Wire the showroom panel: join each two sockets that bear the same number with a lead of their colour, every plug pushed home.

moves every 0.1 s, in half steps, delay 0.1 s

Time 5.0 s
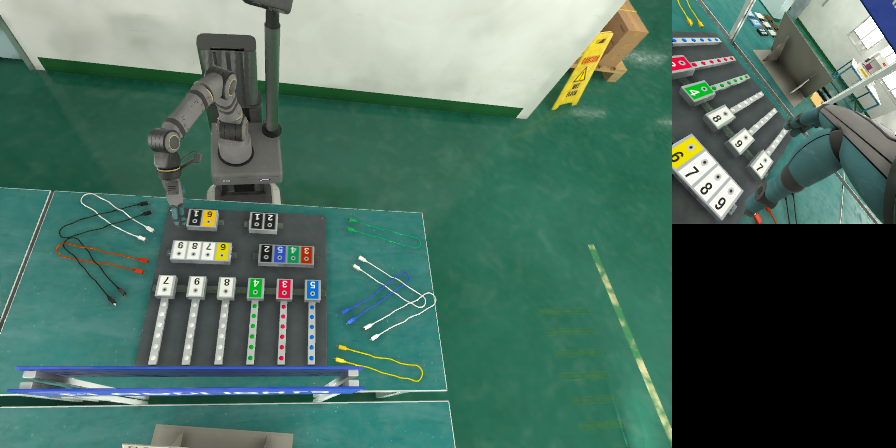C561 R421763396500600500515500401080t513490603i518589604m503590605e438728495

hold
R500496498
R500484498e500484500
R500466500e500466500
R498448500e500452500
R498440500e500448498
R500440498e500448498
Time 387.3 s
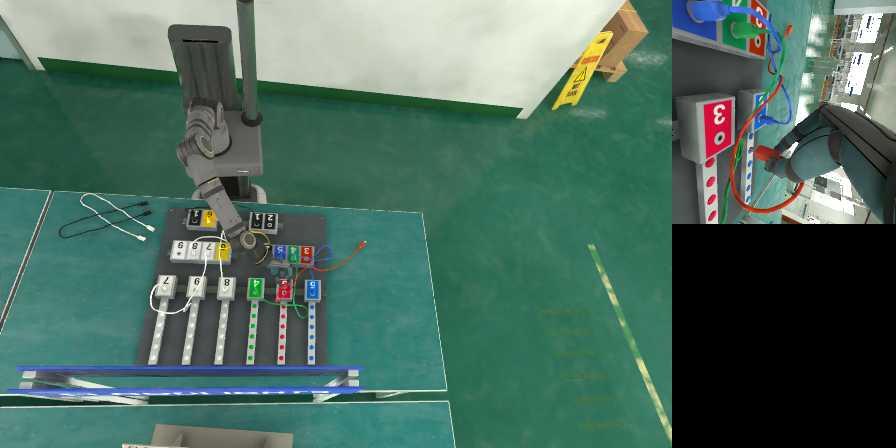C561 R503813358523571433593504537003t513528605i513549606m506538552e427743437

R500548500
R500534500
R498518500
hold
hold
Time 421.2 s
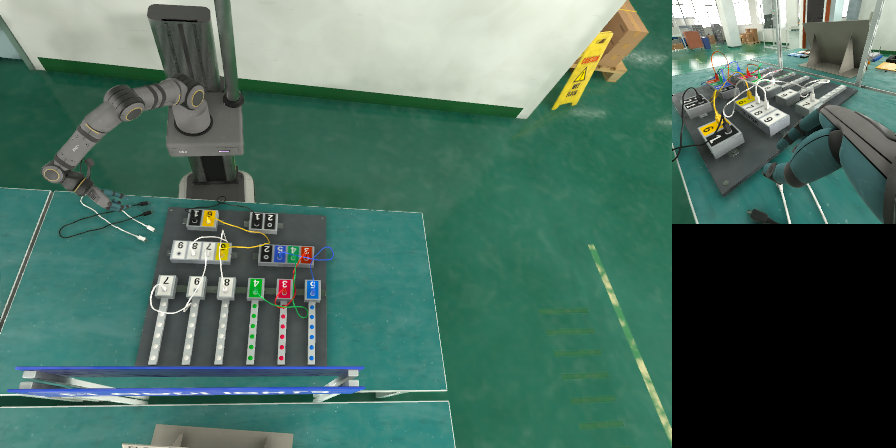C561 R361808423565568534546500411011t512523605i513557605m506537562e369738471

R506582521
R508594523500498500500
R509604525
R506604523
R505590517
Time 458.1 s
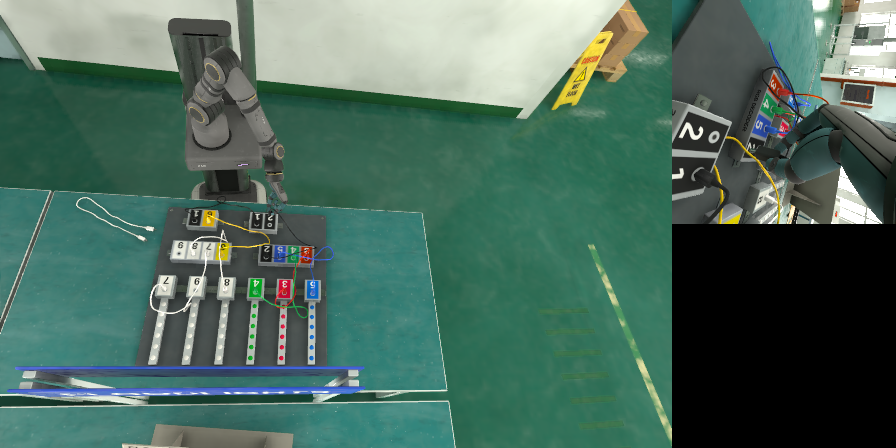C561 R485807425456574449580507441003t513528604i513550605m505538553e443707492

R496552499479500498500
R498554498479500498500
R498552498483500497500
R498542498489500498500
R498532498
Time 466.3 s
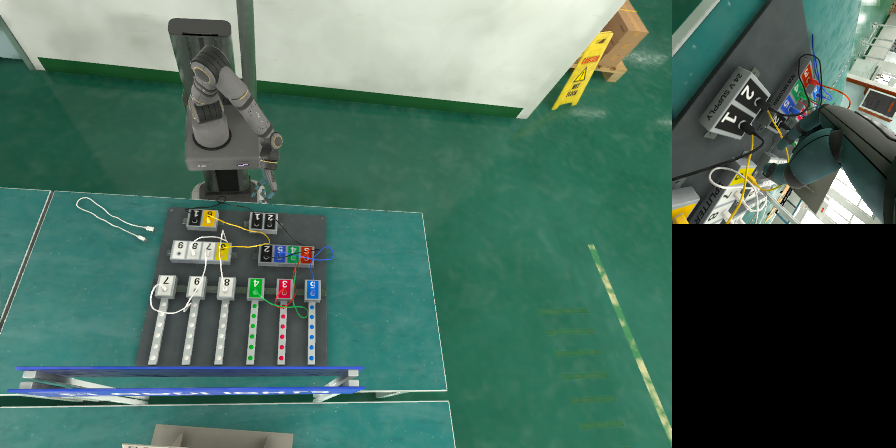C561 R471806437434558451573532439011t513523604i513557605m505537562e435706488

R458502492517536525500
R457502490519536523500
R457502490520536521500
R457500490522536518500
R457500490524536518500
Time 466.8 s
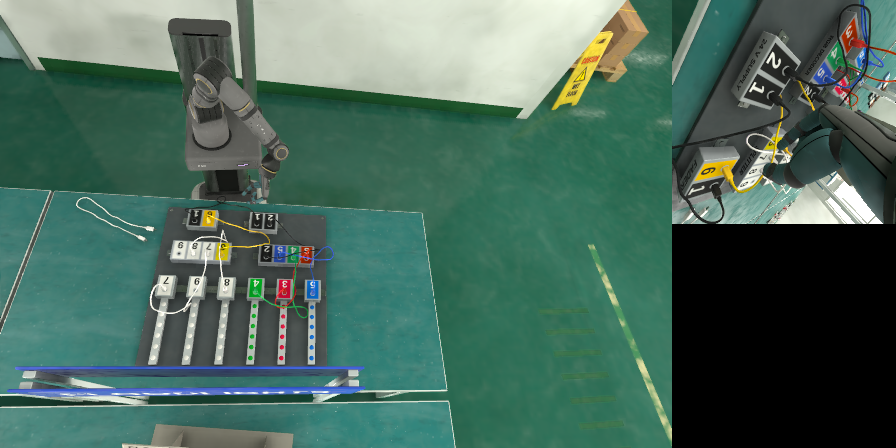C561 R461806437415549480547552428011t513523604i513557605m505537562e437709481

R457500490525536516500
R455502490527536513500
R455502490528534511500
R455502490530534509500
R455502490529534505500
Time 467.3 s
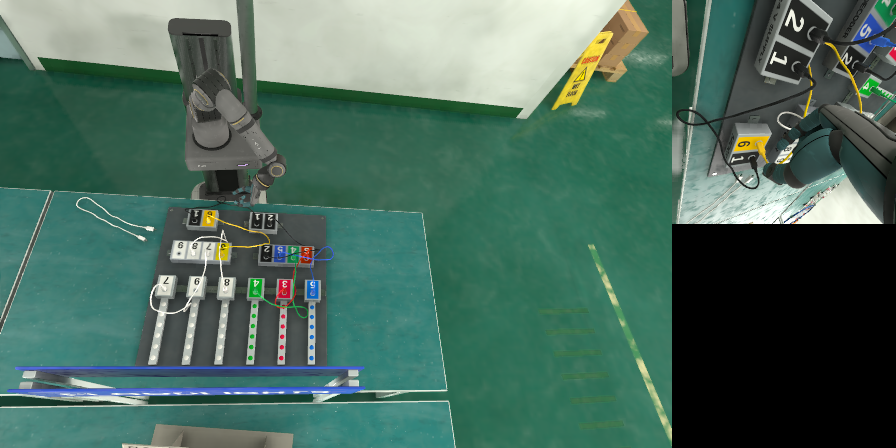C561 R452806436409540513521570432011t513523604i513557605m505537562e437713473

R453502490531536502500
R451500491531536500500
R453500490530534498500
R453500490529534495500
R451500491529534493500
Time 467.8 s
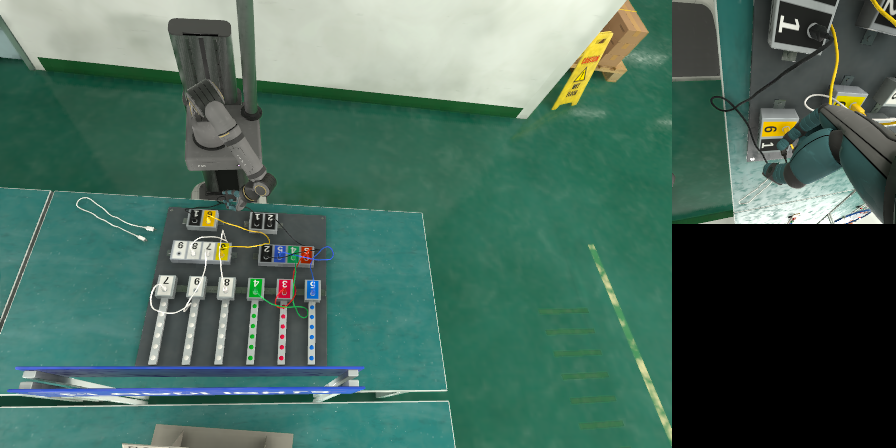C561 R442806435416532545504585447011t513523604i513557605m505537562e433717466

R451500491529534491500
R451502491528534487500
R451502491526534485500
R450502493525534483500
R450500493523534481500
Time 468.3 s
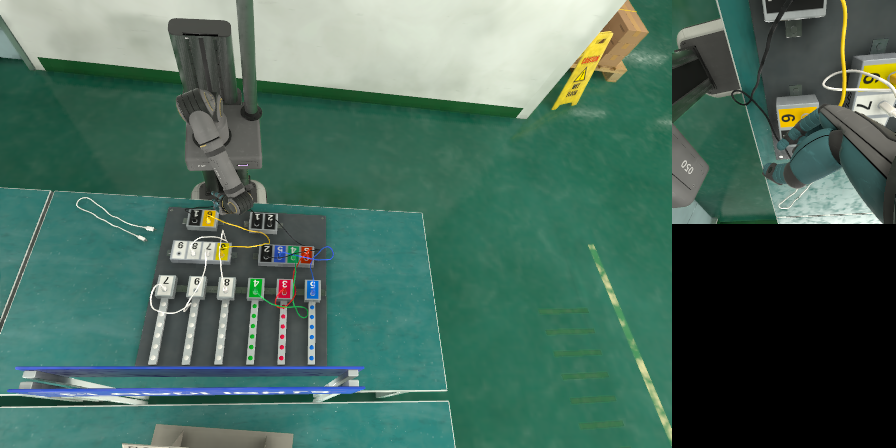C561 R432806434435526571500594466011t513523604i513557605m505537562e426721460

R450500493520534478500
R450500493518534476500e443516486
R450500493518534474500e441516489
R450500495515536473500
R450500495511536472500
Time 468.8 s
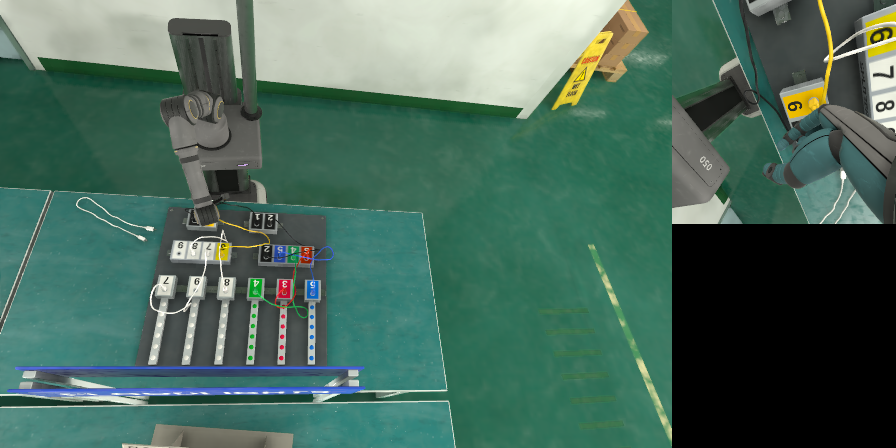C561 R422806433460523589510597479011t513523604i513557605m505537562e415724456

R450500495509536470500
R450498495505534471500
R450498495503534471500
R451498497500534469500
R449500497498534470500
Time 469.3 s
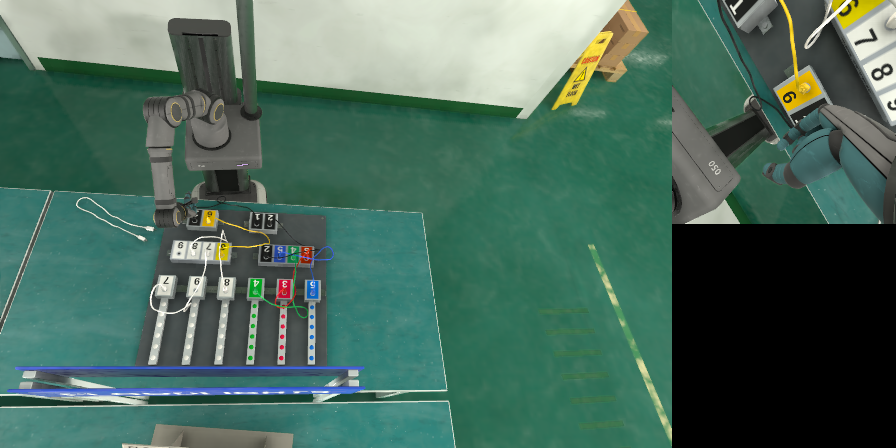C561 R413806432490524597527594479011t513523604i513557605m505537562e403727457

R449500497495534471500
R451498497491534471500
R451498497487536472500
R451498499485536474500
R449498499483536475500
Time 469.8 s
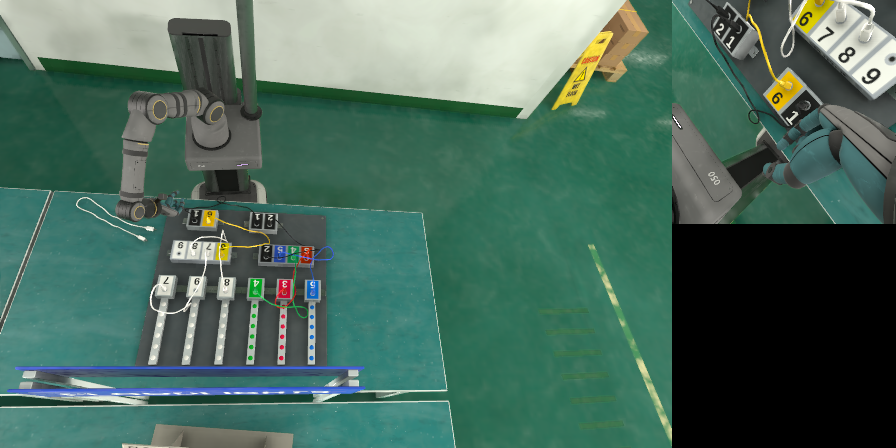C561 R403806432522528593540585465011t513523604i513557605m505537562e391728461

R451498499481534477500
R451498499480534479500
R451498501478534482500
R451498501476536482500
R451498501475536484500
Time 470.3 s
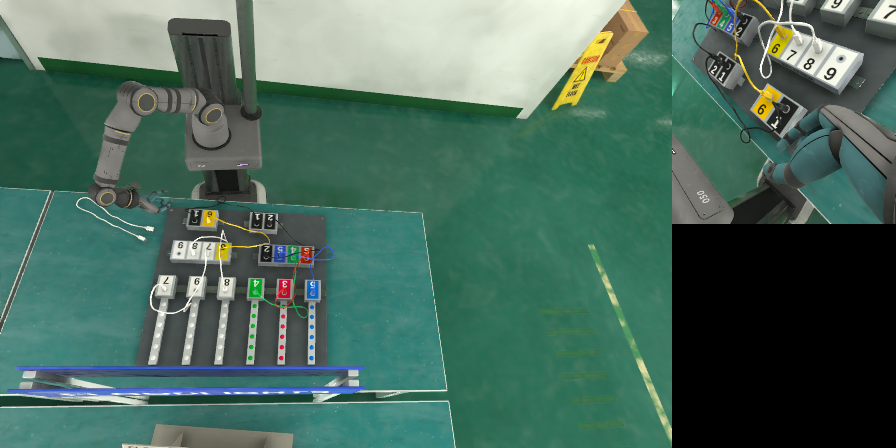C561 R394806431548535581541572445011t513523604i513557605m505537562e382729469

R451498501472534489500
R453498501472534491500
R454498503470534493500
R456498502471536495500
R454498503469536498500
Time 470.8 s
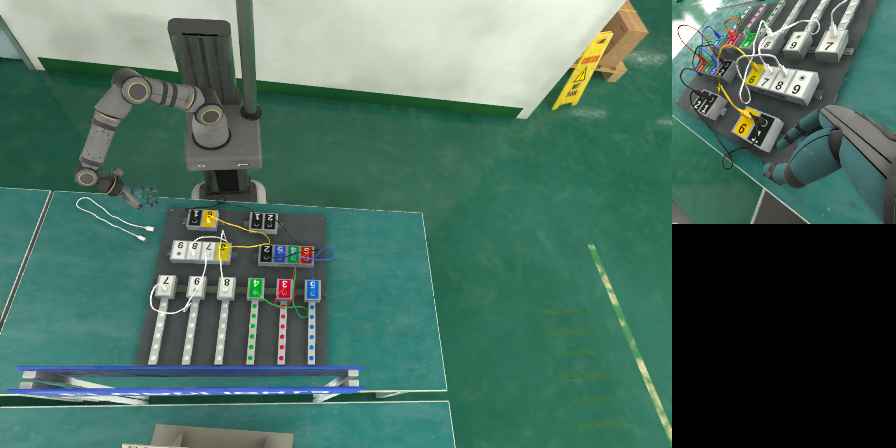C561 R383806431572545553527553419011t513523604i513557605m505537562e376727479

R456498502470536502500
R456498502470534504500
R456498502472534505500
R456498502473534507500e493490552
R458498502473536509500
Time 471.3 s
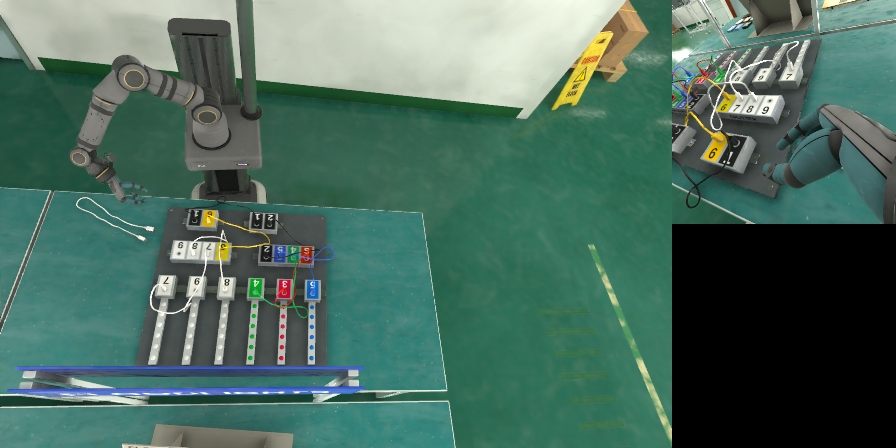C561 R373806430581555521503532405011t513523604i513557605m505537562e373724489

R458500504472536513500
R460508503474536515500
R462516503477534517500
R474514501486524511500
R486508501493512507500
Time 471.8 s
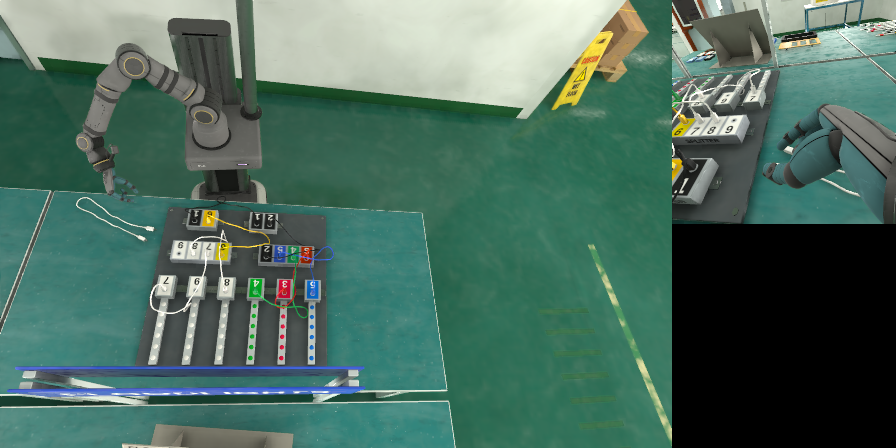C561 R364808430576564488475512404011t513523604i513557605m505537562e373722500

hold
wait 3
R502500498
R504500497
hold
hold
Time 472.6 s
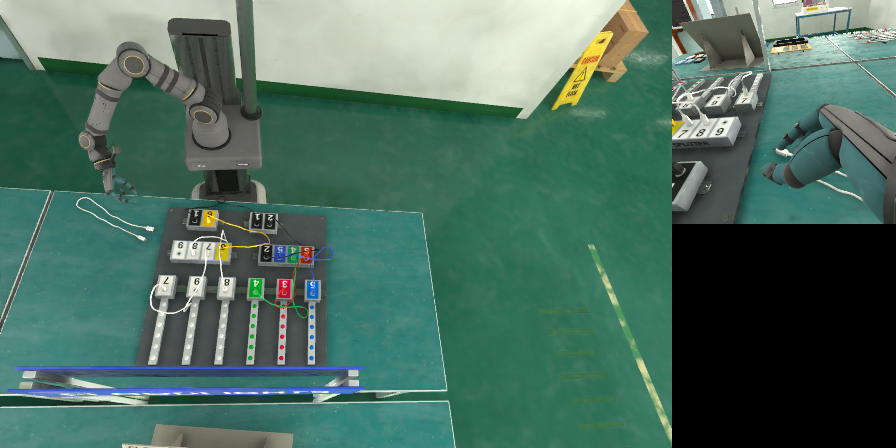C561 R363808430575565485472510405011t513523604i513557605m505537562e373722502

hold
R494522501493512505500
R488546502486522513500
R490570502486522513500
R494580501492514510500
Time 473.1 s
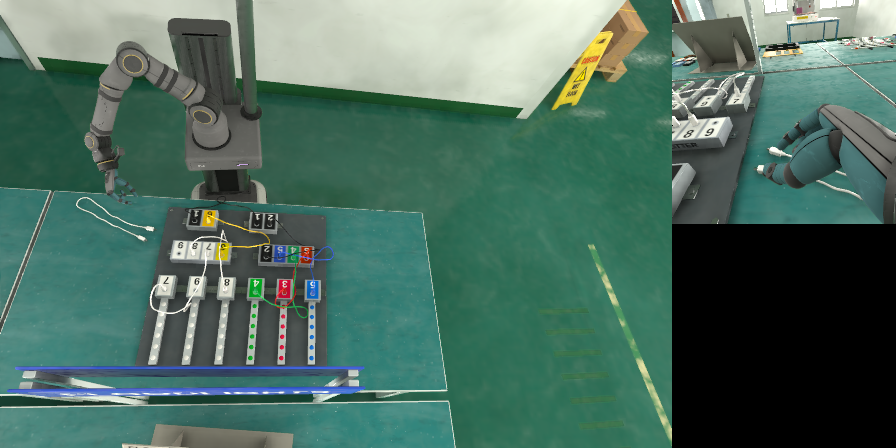C561 R362813430570567476464504407011t513523604i513557605m505537562e371724504

R498574500
R500560500
R502536500
R502516498
R502504498500502500500
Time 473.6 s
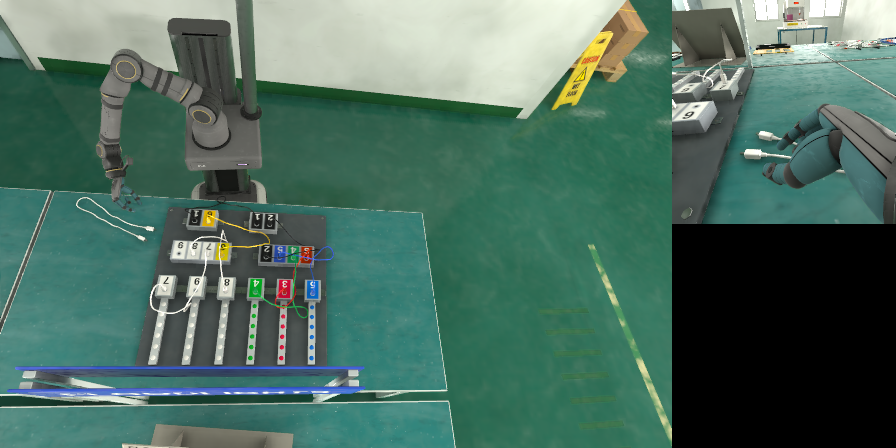C561 R361826430567568471461500408011t513523604i513557605m505537562e364733506

hold
hold
B501500500
B509497500
B523493500
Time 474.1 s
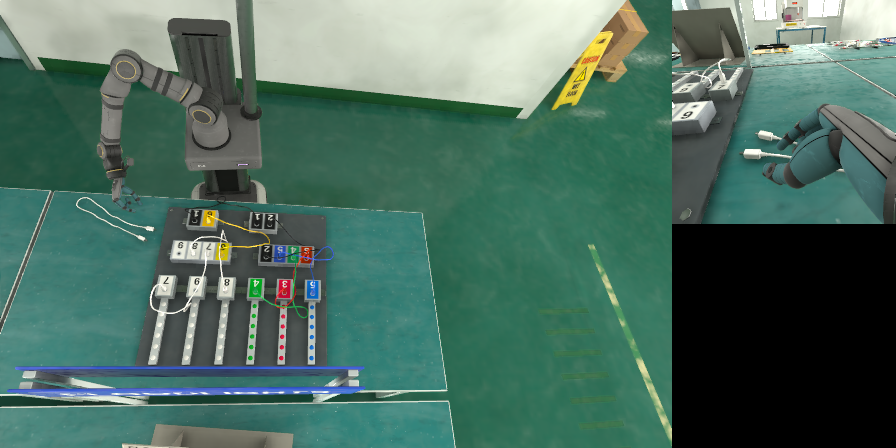C561 R361827429567568471460500408011t513523604i513557605m505537562e364734507

B538488500
B547485500
B548484500
B541487500
B528491500
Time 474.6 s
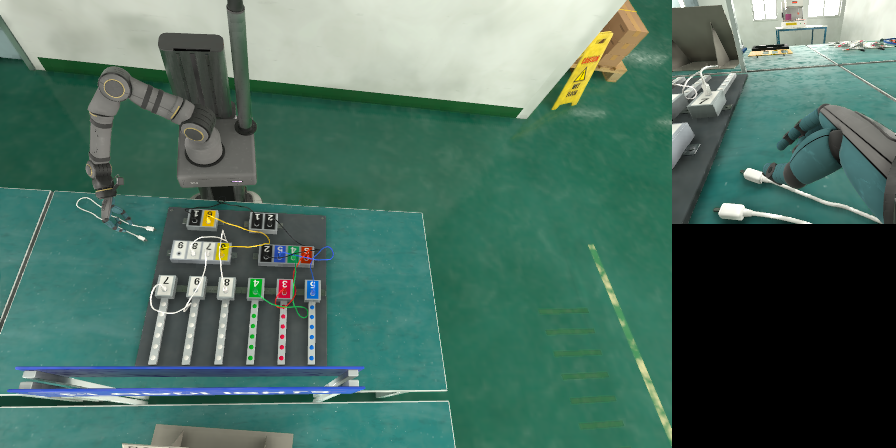C561 R358827407567568471460501408011t513523604i513557605m505537562e361734486

B512496500
hold
hold
hold
hold
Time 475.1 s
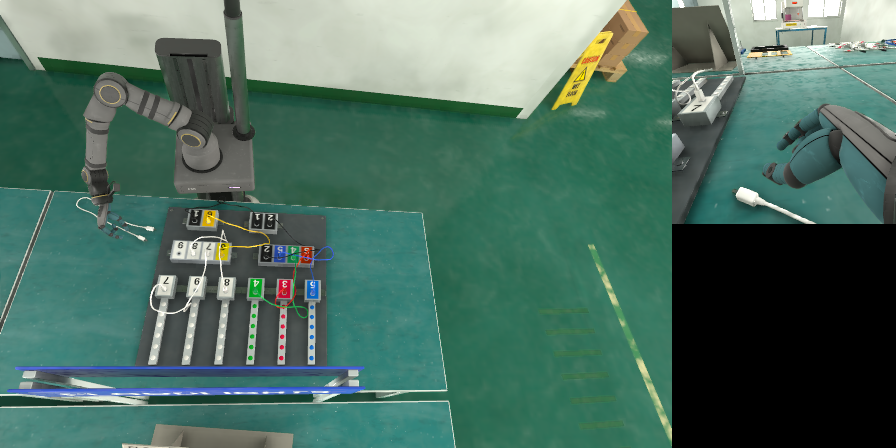C561 R357827402567568471460500408011t513523604i513557605m505537562e359734479

hold
hold
R511508504
R522518508
R534536516500498500500
R538550519500496500500
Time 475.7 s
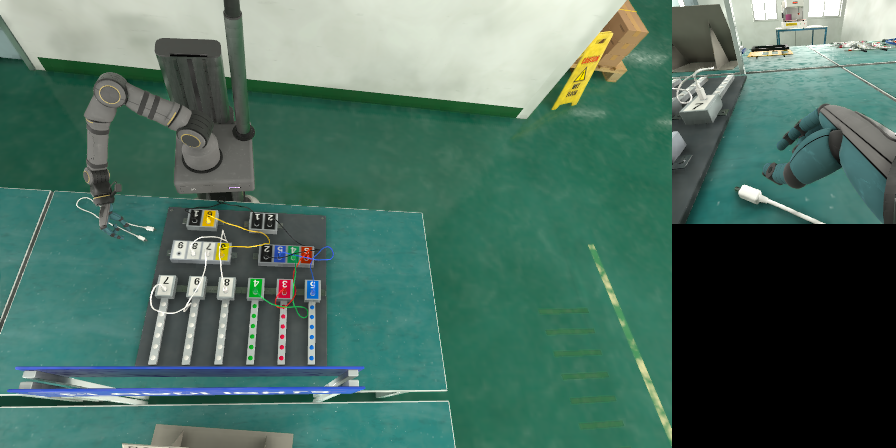C561 R358827402567568471460500408011t513523604i513557605m505537562e359734480

R534556516
R524556510500498502500
R513544506
R507532503
R502518500
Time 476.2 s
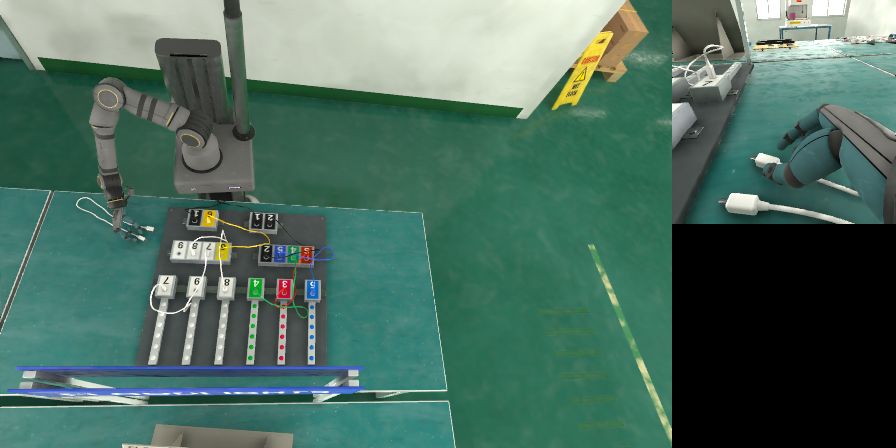C561 R365839406567568472461500408011t513523604i513557605m505537562e355743482

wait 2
Rt499500500
hold
Rt499503500i500498500
Rt499505500i500496500
hold
R502502500t499505500i500496500
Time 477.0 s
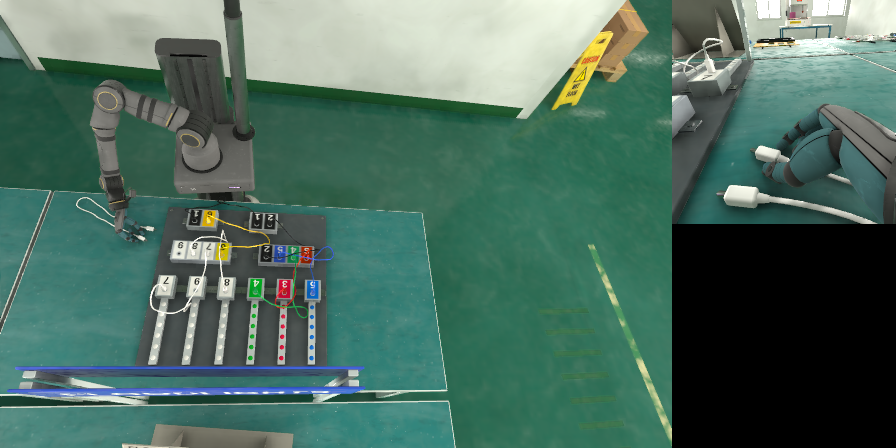C561 R365841406567568472462500408009t514524605i513555605m505537562e354744482

Rt499505500i500496500
Rt499505500i500495500
Rt499505500i501495500
Rt499504498i500495498
R502500498t500511496i502489496m500500498
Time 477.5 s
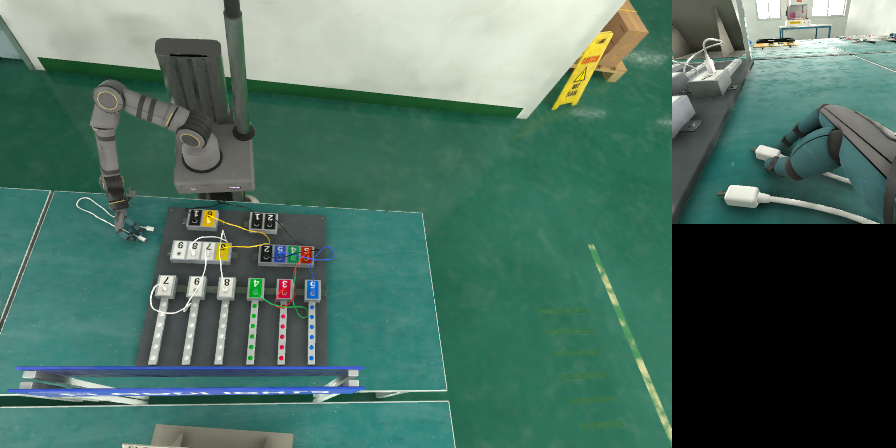C561 R365841406567568472461500408003t514529605i513552606m505537562e354744483

R502488498t501517493i503484493m500500497
R500468498t501518493
R500444500t500512496i501489496m500500497
R502424500t500507498i500494498
R504404497503494506500i500492497m500500497
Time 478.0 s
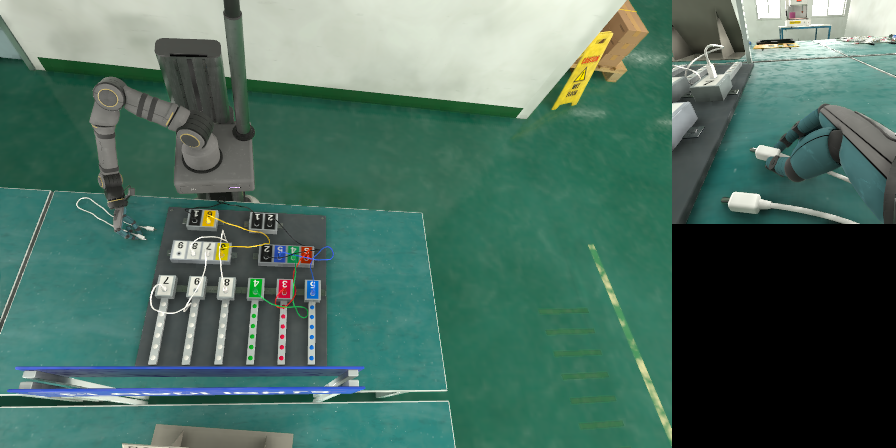C561 R365838406567569472461500408001t514530604i514550605m505537559e356740483

R505394493506488511500t501510497i501490497
R515396483512482520500t501512496i502489496m500500497
R530408474517478525500t501513495i502487495
R546420461518476529500t502515494i503485494m500500498
R558430451518476531500t502517494i503484494m500500498
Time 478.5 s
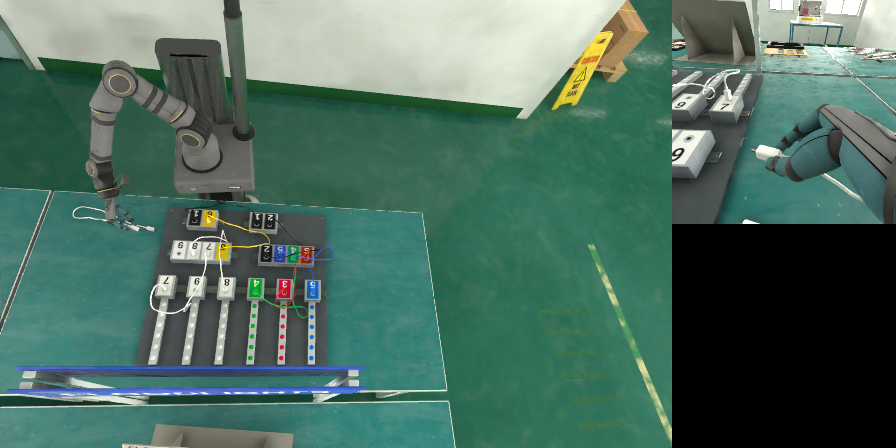C561 R367815404561577482470502405001t513530604i513550605m505537555e371719478

R565440445518476531500m500501498
R569448442518478533500
R569456442517480536500
R569464442515484538500t501510496i501488496
R569474444515486538500t501506498i500493498
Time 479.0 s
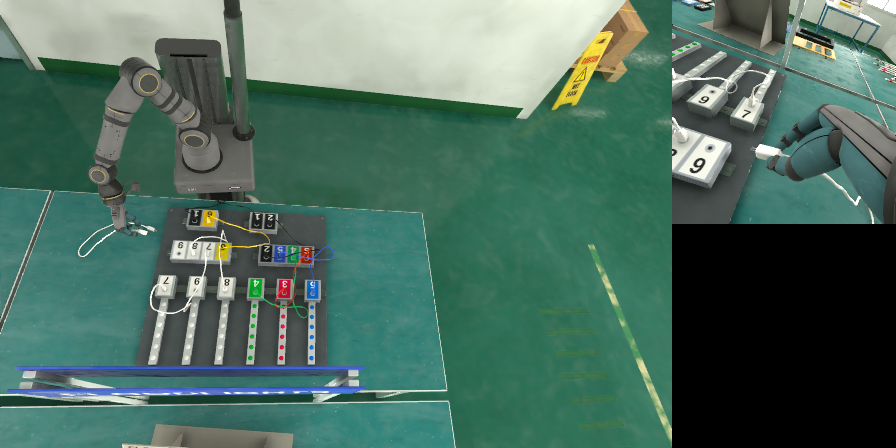C561 R380803394541591504485511402001t514531604i514551605m505538553e392707469

R569482444513486538500
R569490444512488541500
R569494444508488541500
R571498444506490542500
R571498444504490542500
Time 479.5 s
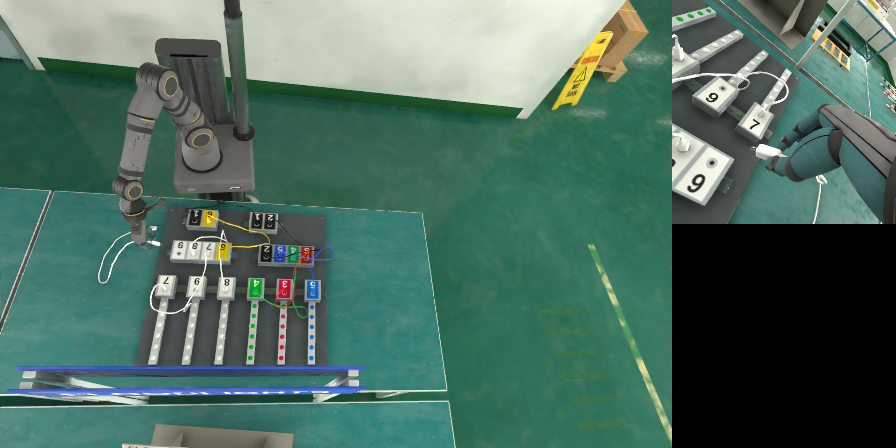C561 R394800383511598516491517402002t514530604i513551605m506538553e404704463

R571500446502492544500
R571500446500492545500
R571500446496490543500
R569500446494490544500
R570502448490488543500
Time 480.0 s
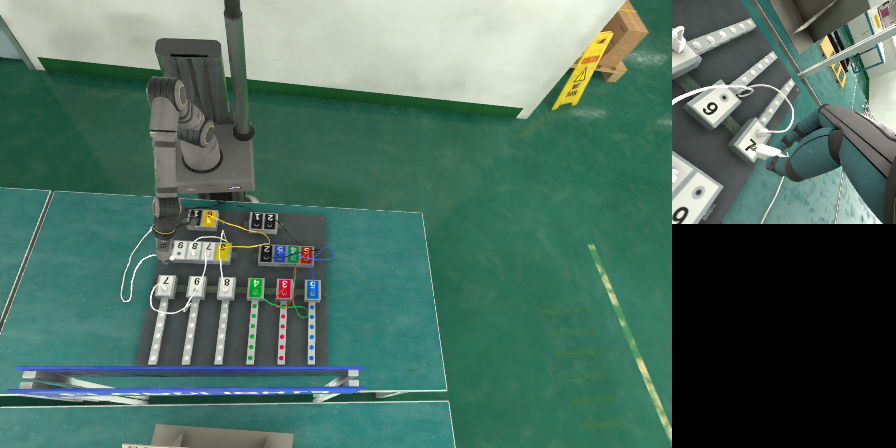C561 R408800371478596518493517402002t514530604i513551605m506538553e412706454

R570504448488488543500
R568514449487486541500
R564526451487484541500
R554546461485484539500e546548441
R544562472484484535500t501508497i501492497
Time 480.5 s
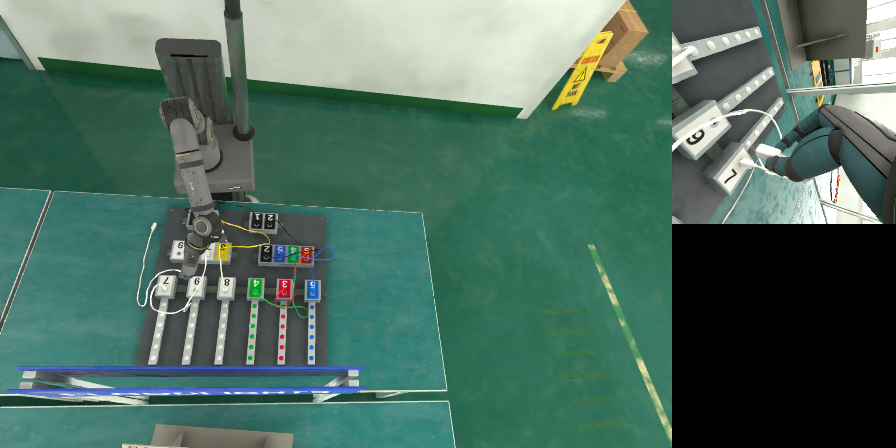C561 R422801359448585507498508400002t514530604i513551605m506538553e421713442

R525576483488488525500t501509497i502490497
R511580492494492513500t500508497i501492497
R502572498497496507500t500507498i501493498
R498556500
R498534500
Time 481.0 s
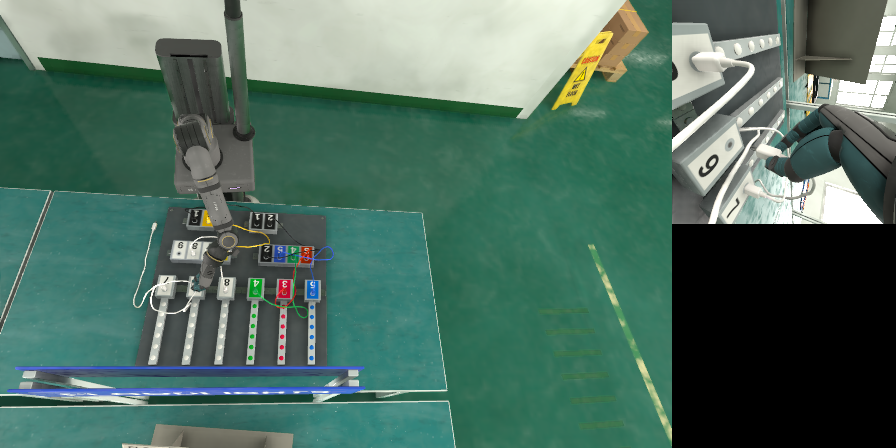C561 R428817355433574497505501400002t514530604i513551605m506538553e429724431

hold
hold
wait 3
R498498500
R496498503
hold
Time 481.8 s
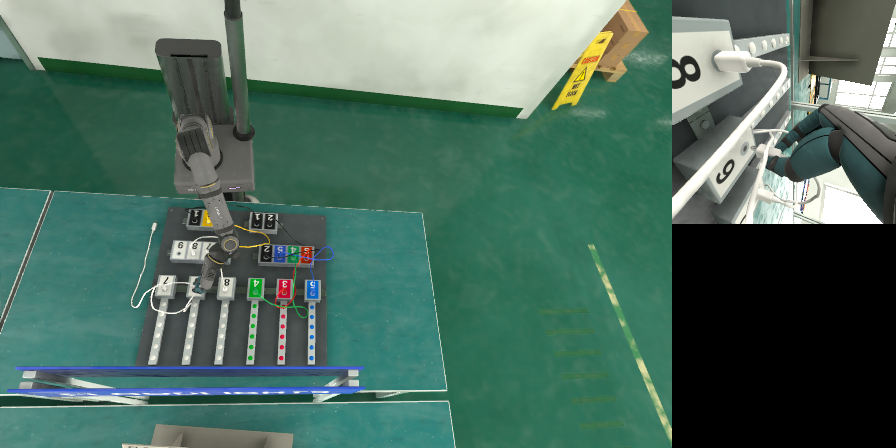C561 R428821355433574496506500400002t514530604i513551605m506538553e430726429

hold
hold
R500504498501500506500
R500508498502500512500
R501510496503500516500
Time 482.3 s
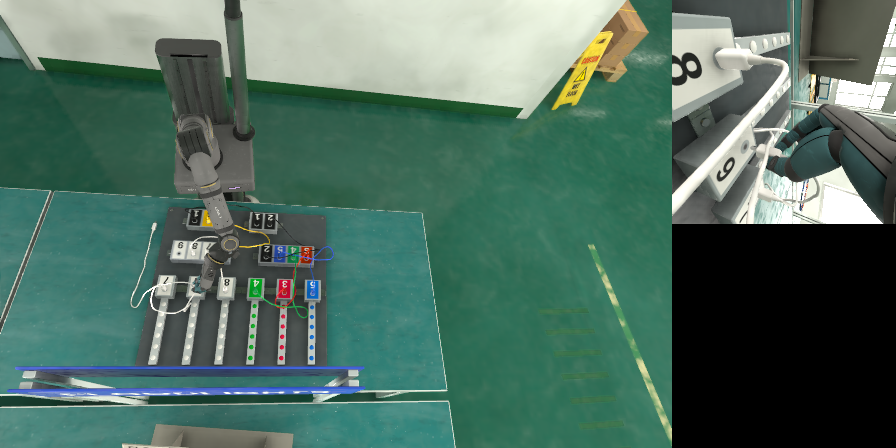C561 R427821355431573496506501400002t514530604i513551605m506538553e430726429

R500512498503500516500
R500508498502500512500
R500508500
R500506500
R500506500
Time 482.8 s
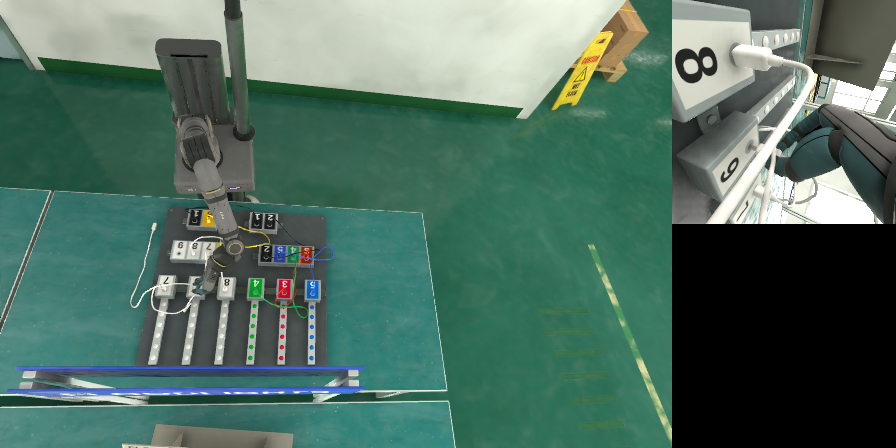C561 R427823355425566498506503400002t514530604i513551605m506538553e433730427

R498506500
R498508500500502500500
R498508498500514500500
R499508496500530500500t501509497i502490497
R499506494500540500500t501511496i502489496
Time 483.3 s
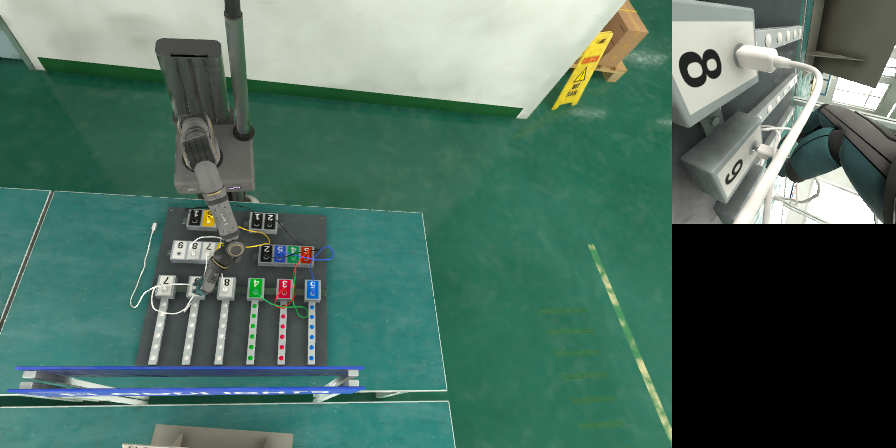C561 R427824355425566499503502400002t513530604i513551605m506538553e434731426

R499506494500546500500t501513496i502487496
R497506496500546500500t502514495i502485495
R497506496500546500500t503515494i503484494
R495504497500546500500t503516494i503482493
R495504497502544498500
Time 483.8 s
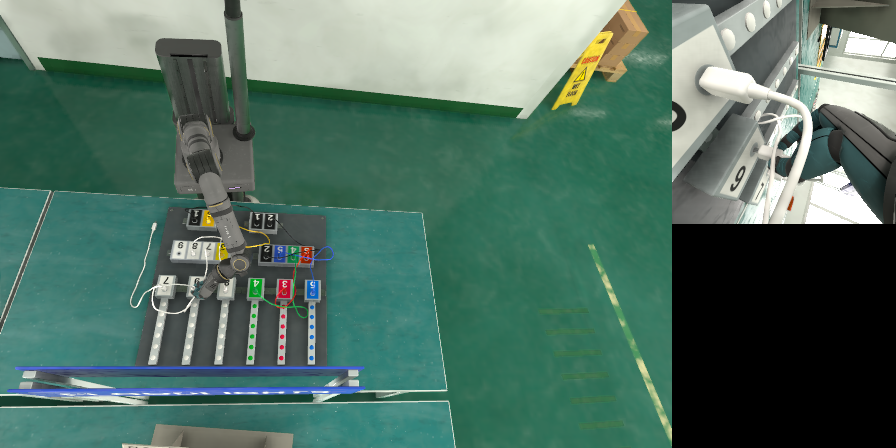C561 R427825354428566523471502404001t511531604i513551605m506538553e436741421

R498504498502532500500
hold
R498504502
hold
hold
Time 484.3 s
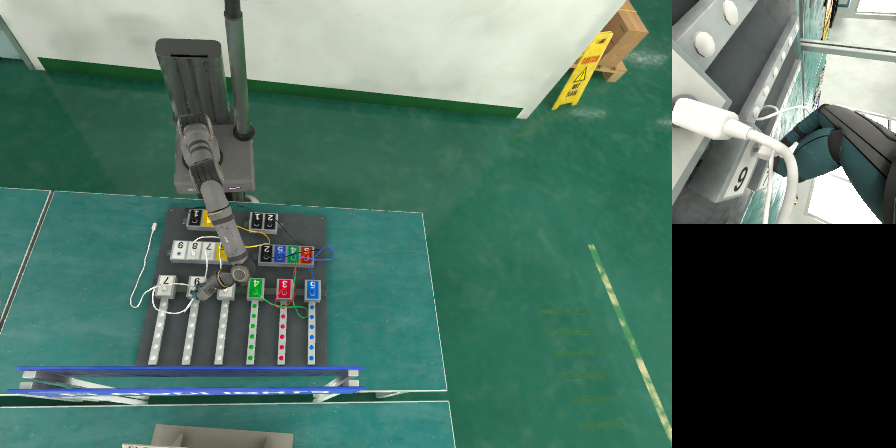C561 R427825354435566537452502412001t511531604i513551605m506538553e437749419

R499508506500486498500t504524489i505474488
R501510508500472498500t506530484i507469483
R502512512500462500500t506531483i507468482
R502514512502460500500e490458514
R500518512502460500500
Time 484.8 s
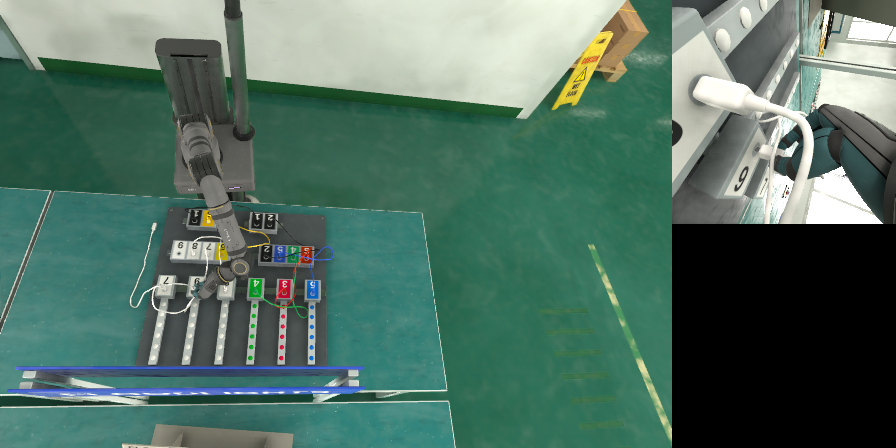C561 R428825355431566528464501407000t511532603i513551605m506538553e437743421

R498520513502460498500
R497520515502460498500
R497520515504460499500
R496516513504460499500
R496516511504462499500
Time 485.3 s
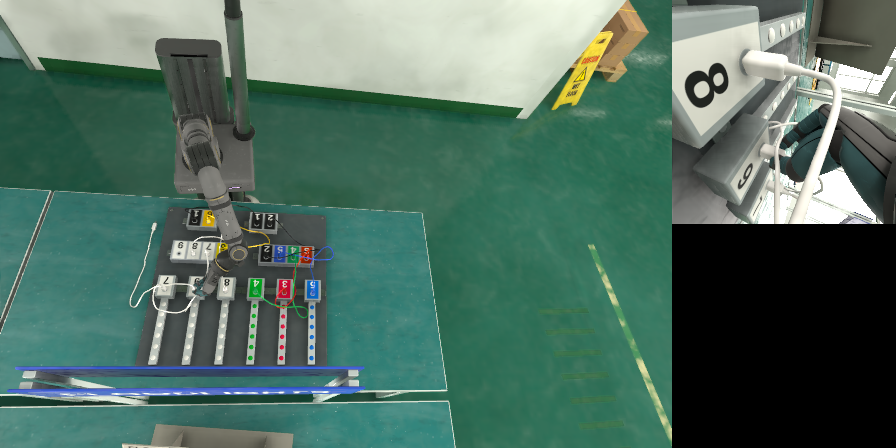C561 R428827356425566503496501400000t511533603i513552605m506538553e436735424

R494516511504474499500
R496516509504486499500
hold
Ri507465480
hold
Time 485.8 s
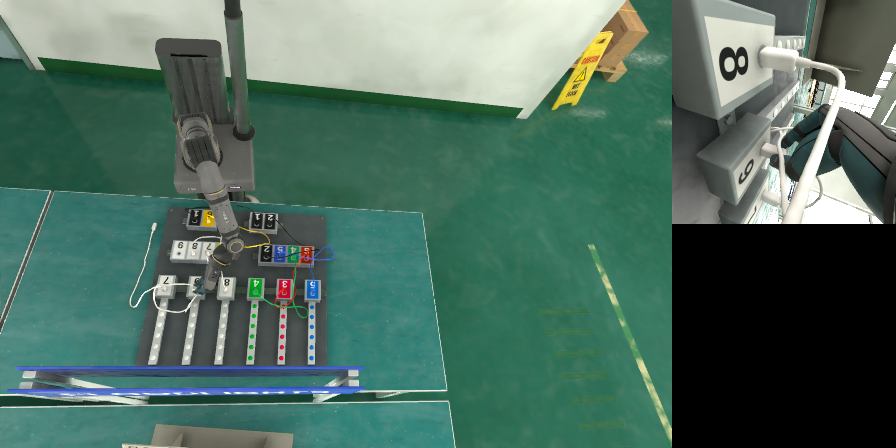C561 R427827356425566492511501401000t512535603i513553606m506538553e435731427

R497514505i507465481
R496508503t504519490i505473487m500500502
R498502500t502502499i502489496m500499503
R500500502t501489501i500501499m500499508
R503500504t500488502i500503500m500499504
R513498506t500487502
R524490508t500494501i500501500m500500502
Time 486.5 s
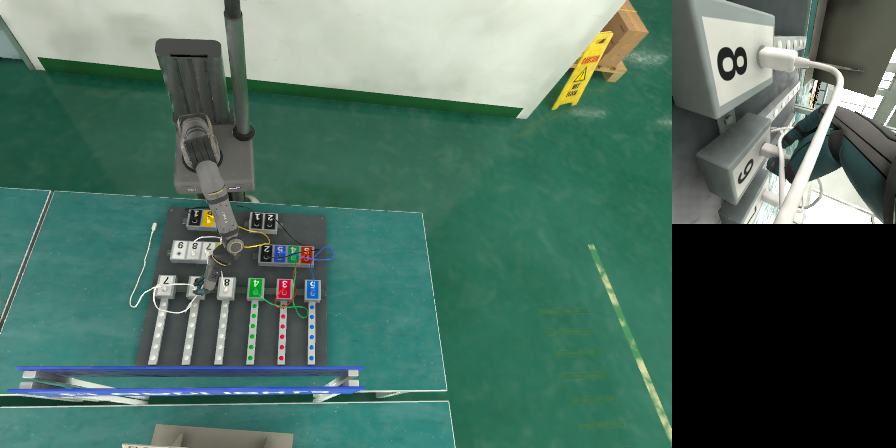C561 R428827356425566493511502401006t513527604i512556606m506537559e435731427

R532470508t500499500
R532448510502500498500i500498499
R531426513509498494500m500500502
R527414515518498488500i500499500
R514420522530496484500
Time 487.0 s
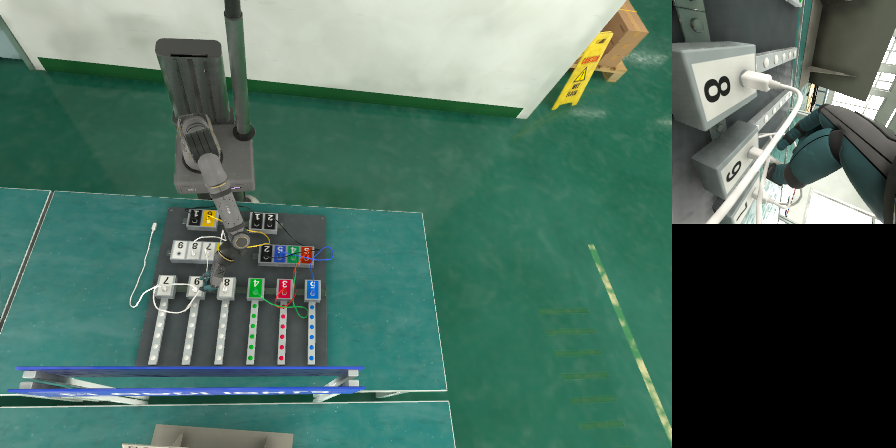C561 R434819358426567494511504401012t512522604i513556605m506536561e435726431

R497434527535494481500
R478456533537492481500
R466472535539492479500
R458486536539490479500
R452492535539488479500
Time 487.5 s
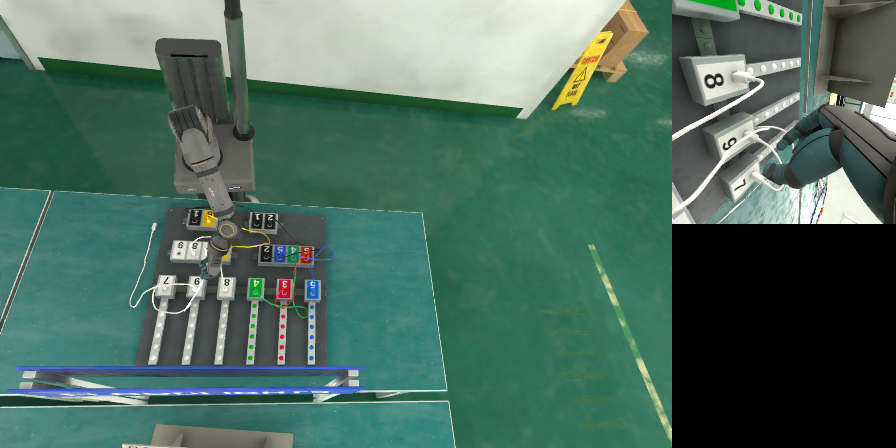C561 R433806365436576509518526405011t512522604i513556605m506536562e425715439

R450496536537486479500
R450498536537484479500
R452500535535482479500
R451500533535482479500
R451500533535480479500
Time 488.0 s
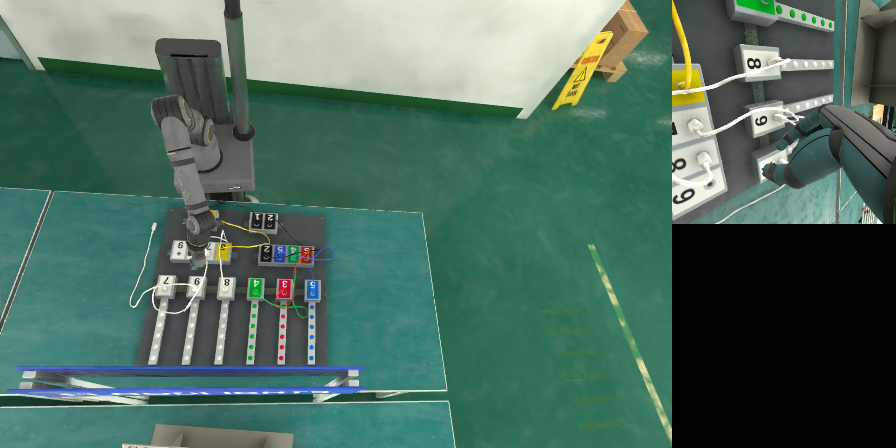C561 R423806374446581525534547419011t512522604i513556605m506536562e414711443

R452500535534480477500
R452500535532478476500
R452500537530478476500
R452500535530478474500
R452500535530478474500e445516498
